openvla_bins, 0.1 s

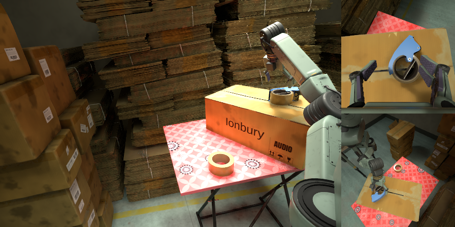R 512 -151 886, 46 66 59, 54 32 -78, 101. Camera 586, -11 -91 -40

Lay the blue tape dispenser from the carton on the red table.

140 128 128 126 134 130 215
